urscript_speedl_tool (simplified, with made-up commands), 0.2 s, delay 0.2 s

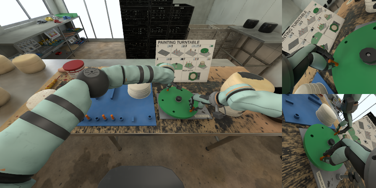R 271 416 277, 0 100 -1, -50 1 87, 3, tips 12 29 105, 20 42 106, 5 47 105. L 174 415 435, 5 100 7, -50 9 -86, 3, tips 12 -31 104, 20 -48 105, 5 -46 106. Base. Head 0 40. Camera 1361, 0 74 67, 100 0 0

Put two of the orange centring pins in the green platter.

right: speedl(in_tool([-0.001, 0.002, -0.001, 0.02, 0.01, 0.07]), a=5)
right: rq_move(244)
right: set_thumb([-0.003, -0.033, 0.010])
right: set_index([0.003, 0.014, 0.008])
right: set_middle([0.000, 0.020, 0.007])
left: speedl(in_tool([0.000, -0.001, 0.002, -0.01, -0.01, -0.08]), a=5)
left: rq_move(240)
left: set_thumb([-0.001, 0.036, 0.010])
left: set_index([0.003, -0.023, 0.007])
left: set_middle([0.000, -0.018, 0.008])
set_base([0.000, 0.000, 0.00])
set_head([0.00, 0.00])
